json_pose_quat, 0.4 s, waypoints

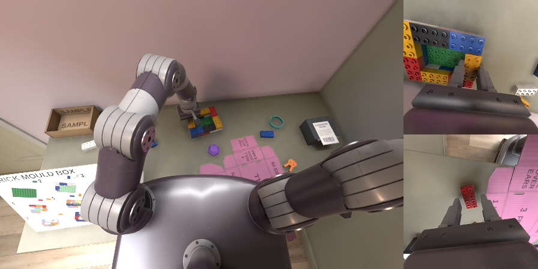R 137 -447 54, 0 1 -100, -41 91 1, 46. L 476 54 52, 0 -1 -100, -29 96 -1, 30. Base. Head 0 63. Camera 5 -2 844, 45 0 -89, 0 -100 0
{"right": {"position": [0.137, -0.447, 0.054], "rotation": [0.000, 0.212, -0.977, -0.003], "gripper": 0.046}, "left": {"position": [0.476, 0.054, 0.052], "rotation": [0.001, -0.149, 0.989, -0.003], "gripper": 0.030}, "base": [0.000, 0.000, 0.000], "head": [-0.001, 1.099]}

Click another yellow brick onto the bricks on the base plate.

{"left": {"position": [0.476, 0.054, 0.051], "rotation": [0.002, -0.149, 0.989, -0.003], "gripper": 0.020}}
